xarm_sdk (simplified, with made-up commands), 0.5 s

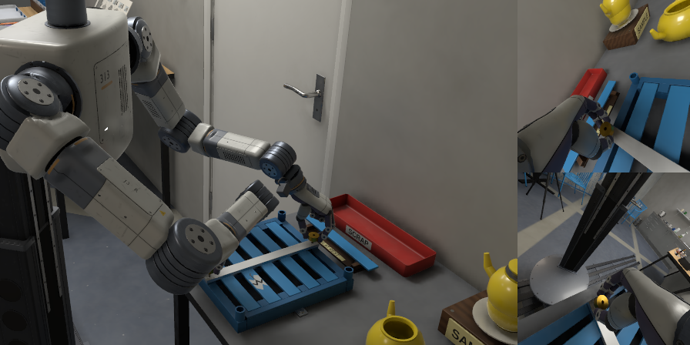R 309 54 829, 0 0 -100, -97 24 -1, 19, tips 15 29 124, 23 63 125, 7 64 125, -10 43 56, -22 41 51. L 532 247 827, -1 -1 -100, -99 -10 1, 19, tips 15 -30 123, 24 -64 125, 6 -63 124, -10 -42 56, -22 -42 51. Base. Camera 569 -1024 1663, -13 88 -47, 98 17 5
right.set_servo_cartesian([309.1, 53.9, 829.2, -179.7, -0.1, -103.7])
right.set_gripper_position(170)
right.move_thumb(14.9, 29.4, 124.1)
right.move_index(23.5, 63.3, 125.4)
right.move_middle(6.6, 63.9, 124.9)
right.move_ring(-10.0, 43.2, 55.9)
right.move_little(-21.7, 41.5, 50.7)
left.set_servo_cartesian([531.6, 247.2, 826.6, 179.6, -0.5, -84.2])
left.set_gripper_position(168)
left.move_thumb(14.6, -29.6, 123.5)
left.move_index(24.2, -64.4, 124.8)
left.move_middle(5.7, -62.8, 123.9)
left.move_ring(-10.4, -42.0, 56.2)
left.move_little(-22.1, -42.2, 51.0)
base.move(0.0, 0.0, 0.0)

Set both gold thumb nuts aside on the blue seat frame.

right.set_servo_cartesian([309.3, 53.6, 829.4, -179.7, -0.1, -103.7])
right.set_gripper_position(40)
right.move_thumb(17.4, 52.0, 116.6)
right.move_index(21.7, 50.3, 121.4)
right.move_middle(5.7, 54.0, 121.0)
right.move_ring(-10.2, 42.8, 55.5)
right.move_little(-21.2, 41.2, 50.9)
left.set_servo_cartesian([532.7, 246.1, 829.7, 180.3, -0.2, -78.2])
left.set_gripper_position(35)
left.move_thumb(19.9, -52.7, 115.5)
left.move_index(21.7, -52.2, 120.9)
left.move_middle(5.6, -54.0, 120.4)
left.move_ring(-10.6, -42.2, 56.1)
left.move_little(-21.4, -41.4, 51.6)
base.move(-0.1, 0.0, 0.0)
